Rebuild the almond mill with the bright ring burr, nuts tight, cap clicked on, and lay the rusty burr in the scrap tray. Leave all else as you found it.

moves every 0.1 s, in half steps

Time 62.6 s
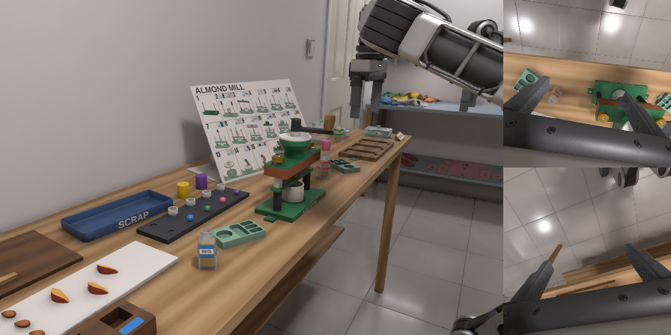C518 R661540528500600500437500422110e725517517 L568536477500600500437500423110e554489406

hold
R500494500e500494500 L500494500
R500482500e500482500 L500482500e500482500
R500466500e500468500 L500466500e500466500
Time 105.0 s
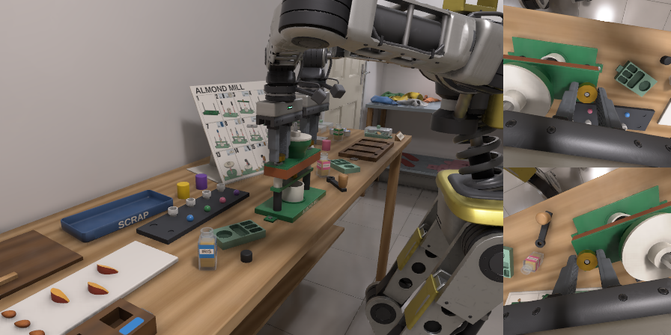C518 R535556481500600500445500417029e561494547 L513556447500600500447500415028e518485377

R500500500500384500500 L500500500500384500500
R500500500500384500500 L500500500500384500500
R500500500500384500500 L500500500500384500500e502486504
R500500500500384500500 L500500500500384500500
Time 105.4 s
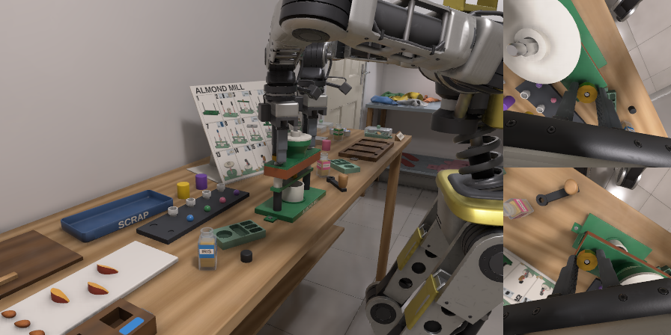C518 R535556481500600500526500404029e561495547 L513556447500600500529500404028e518483377

R500500500500384500500 L500500500498384500500
R500500500500390500500 L500500498498392500500
R500500500500430500500 L500500498500430500500
hold
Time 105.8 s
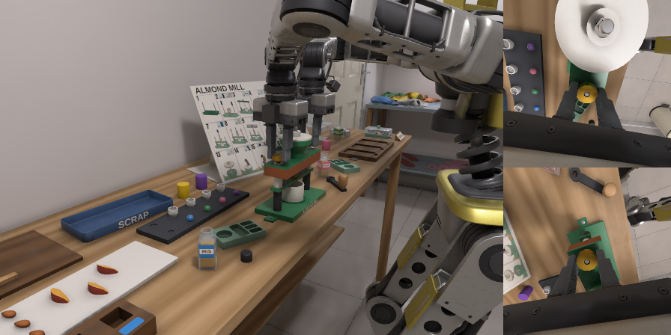C518 R535556481500600500578500438029e561496548 L513556447500600500580500440028e518482378

R500500500500496500500
hold
L500500500498500500490
hold
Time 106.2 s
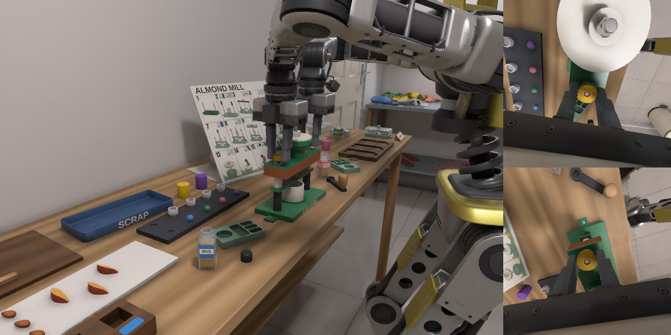C518 R535556481500600500578500438029e561496548 L513556447500600500580500440027e518482378

hold
L500500500500500500500
hold
L500500500500474500500e502490504
Re500490498 L500500500500430500500
R500500500500526500510 L500500500500396500500
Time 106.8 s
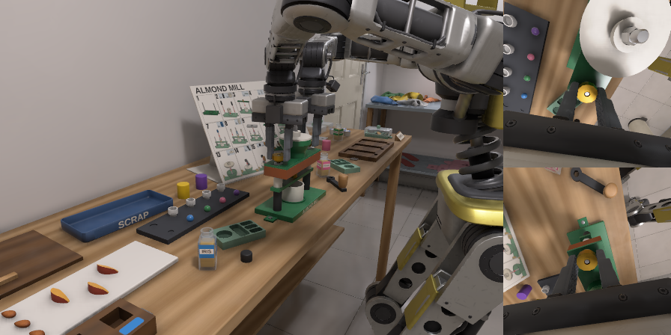C518 R535556481500600500577500436029e561495548 L513556447500600500595500470027e519480378

R500500500500572500508 L500500500500386500500
R500500500500604500500 L500500500498384500500
R500500500500614500500 L500500500498384500500e503484508
R500500500500616500500 L500500500500384500500
